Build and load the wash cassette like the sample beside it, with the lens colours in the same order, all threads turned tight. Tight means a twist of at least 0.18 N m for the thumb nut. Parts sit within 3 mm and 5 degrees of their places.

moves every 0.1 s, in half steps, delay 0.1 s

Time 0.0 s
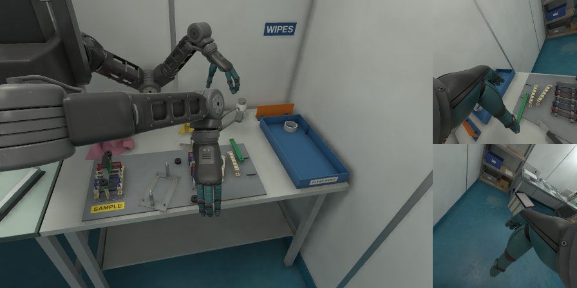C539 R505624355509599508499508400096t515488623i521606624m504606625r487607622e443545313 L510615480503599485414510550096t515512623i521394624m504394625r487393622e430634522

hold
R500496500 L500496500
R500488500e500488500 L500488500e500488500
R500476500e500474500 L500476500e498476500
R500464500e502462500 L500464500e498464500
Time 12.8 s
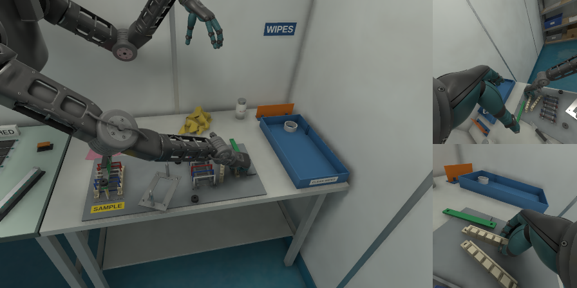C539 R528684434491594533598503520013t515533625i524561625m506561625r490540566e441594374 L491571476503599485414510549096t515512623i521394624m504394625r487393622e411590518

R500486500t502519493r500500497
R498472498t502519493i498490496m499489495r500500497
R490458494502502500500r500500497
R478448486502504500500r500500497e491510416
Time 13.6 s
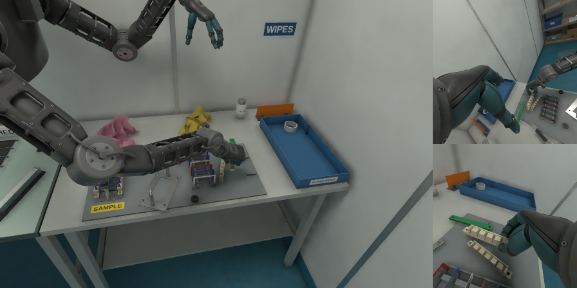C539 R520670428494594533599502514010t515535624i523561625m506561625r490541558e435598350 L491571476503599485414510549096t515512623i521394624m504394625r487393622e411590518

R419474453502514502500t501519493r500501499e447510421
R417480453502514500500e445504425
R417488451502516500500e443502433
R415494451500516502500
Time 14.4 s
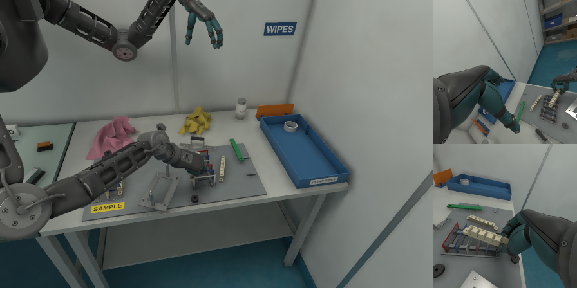C539 R484663407501594534599502490010t515535624i524561625m506561625r490542556e409601319 L491571476503599485414510549096t515512623i521394624m504394625r487393622e411590518

R423526453500514502500e447486459
R435534459500514502500e452492471
R450540473500510500500e462498485
R468540482500506500500
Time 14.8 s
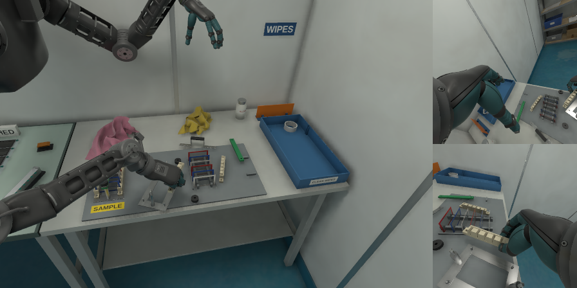C539 R467668397505594533598502479010t515535624i524561625m506561625r490542556e397598310 L491572476503599485414510549096t515512623i521394624m504394625r487393622e411590518

R486534490
R496524498
R500512500
R500504500
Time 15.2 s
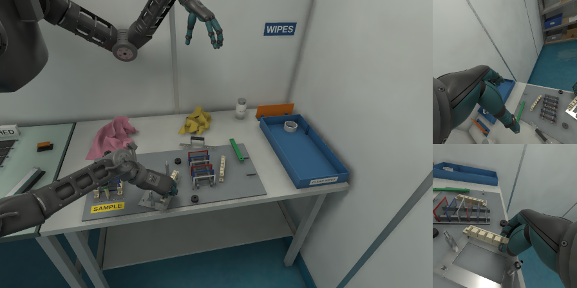C539 R463675395506594533597502476010t515535624i524561625m506561625r490542556e393599311 L491571476503599485414510549096t515512623i521394624m504394625r487393622e411590518

hold
hold
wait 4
R502498500
hold
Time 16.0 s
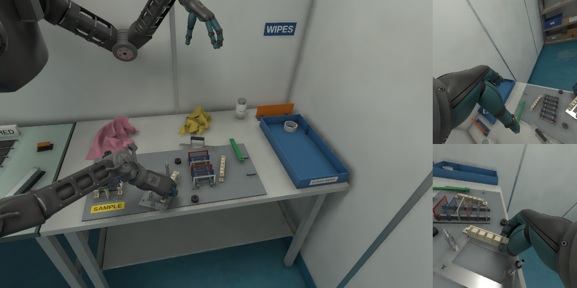C539 R463676395506594533597502476010t515535624i524561625m506561625r490542556e393600311 L491571476503599485414510549096t515512623i521394624m504394625r487393622e411590518

hold
hold
R500502500502500498500
R498504498504500494500
R496504498506500492500
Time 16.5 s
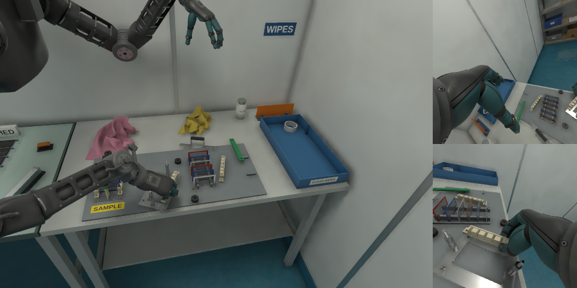C539 R463676395507594534597501477010t515535624i524561625m506561625r490542556e393600311 L491571476503599485414510549096t515512623i521394624m504394625r487393622e411590518

R498508498
R500510500
R500510500
R500510500
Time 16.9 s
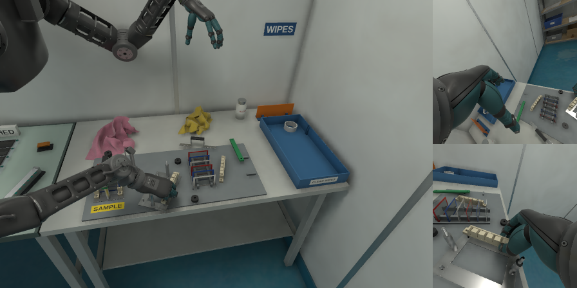C539 R463677395510593536597499477010t515535624i524561625m506561625r490542556e391600311 L491571476503599485414510549096t515512623i521394624m504394625r487393622e411590518

R500510500
R500510502
R500512500
R500512500
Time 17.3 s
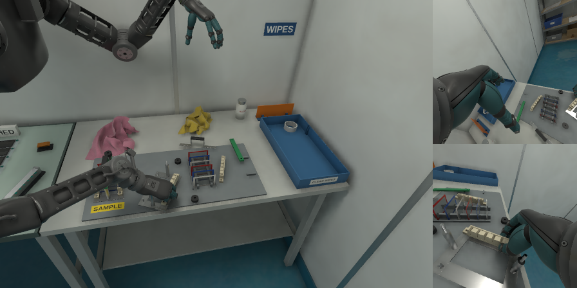C539 R463680395510593536597499477010t515535624i524561625m506561625r490542556e391601312 L491571476503599485414510549096t515512623i521394624m504394625r487393622e411590518

R500510500
R500510500
R500508500
R500504500
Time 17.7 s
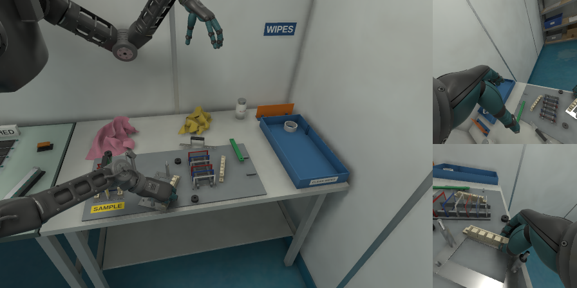C539 R463682395510593536597499477010t515535624i524561625m506561625r490542556e390602313 L491571476503599485414510549096t515512623i521394624m504394625r487393622e411590518

R500502500
R500502500
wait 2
Rt501512496i499493497m500493497r500501500
R500502500t500503499i500498499m500498499r500501500
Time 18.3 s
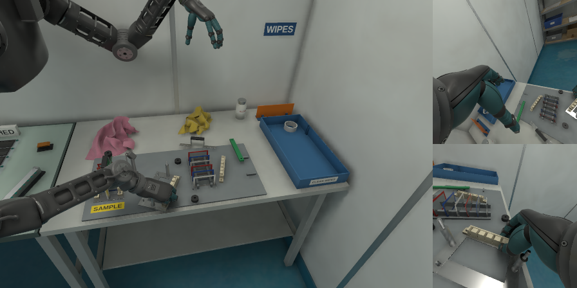C539 R463683395510593536597499477010t515535624i524561625m506561625r490542556e390602313 L491571476503599485414510549096t515512623i521394624m504394625r487393622e411590518

Rt500499500i500502500m500502500r500499500
R500502500t500497500i500504500m500504500r500499500
Rt500493500i500507500m500507500r500499501
Rt500491500i500507500m500507500r500499505
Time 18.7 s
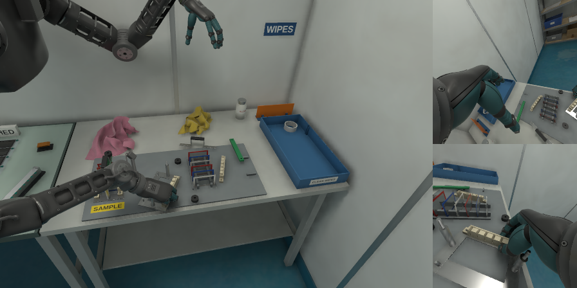C539 R463683395510593536597499477015t515533624i524563625m506563625r490542556e390602313 L491571476503599485414510549096t515512623i521394624m504394625r487393622e411590518

Rt500494500i500503500m500504500
Rr500499506
R500494500r500499505
R500480500
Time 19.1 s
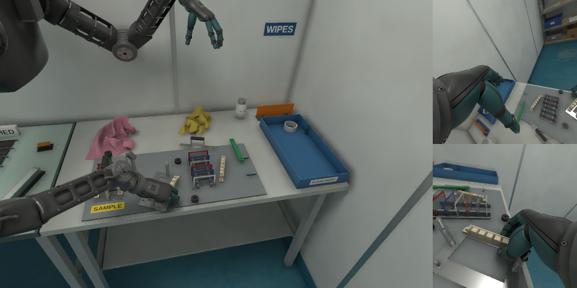C539 R463683395510593536597499477028t515525624i524569625m506569625r490541562e390602313 L491571476503599485414510549096t515512623i521394624m504394625r487393622e411590518

R504464502r500500502
R514450512496498502500e524488492
R530446528490496502500r500500501e542498509
R555454549484494504500
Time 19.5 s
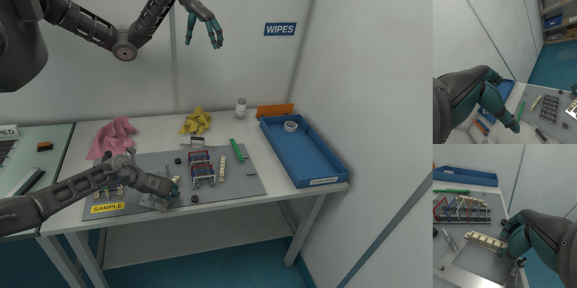C539 R464676396509593535597499477028t515525624i524568625m506569625r490540565e392600311 L491572476503599485414510549096t515512623i521394624m504394625r487393622e411590518

R573468567480494506500
R581480573476494506500
R581486573474494504500
R581490573474494504500e579516605
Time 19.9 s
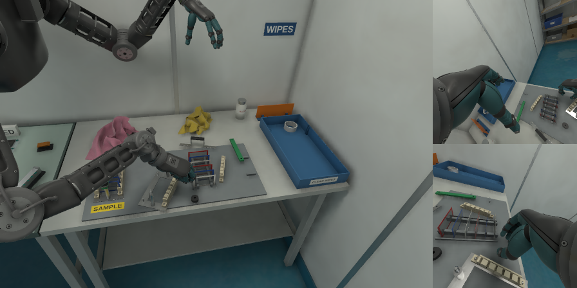C539 R478669408504598521598500481028t515525624i524568625m506569625r490540566e406606325 L491571476503599485414510549096t515512623i521394624m504394625r487393622e411590518

R581496575474492504500e580502609
R581500575474492504500e574492615
R579506573476494504500e568484619
R575510571476494504500e560474623
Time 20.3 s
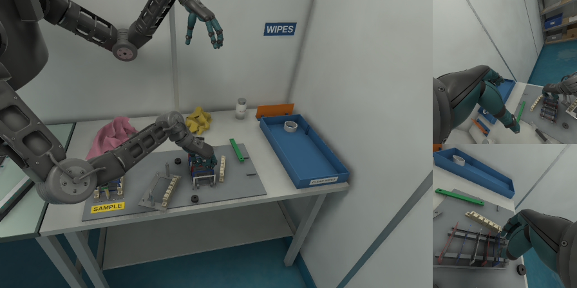C539 R496668423499600502599501487028t515525624i524568625m506569625r490540566e423608349 L491571476503599485414510549096t515512623i521394624m504394625r487393622e411590518

R571514563478494502500e550464621
R557522553482496500500
R541526537486496500500
R522528520492498500500
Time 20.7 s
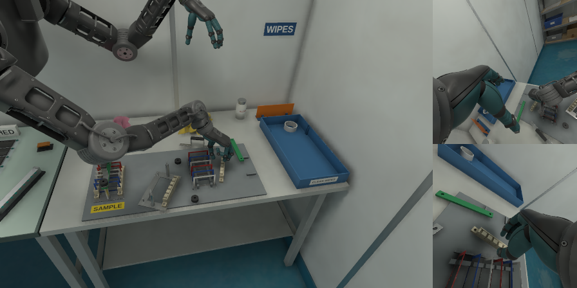C539 R511672436497599486600502490028t515525624i524568625m506569625r490540566e434600375 L491571476503599485414510549096t515512623i521394624m504394625r487393622e411590518

R510524506
hold
hold
R500500500500500500500
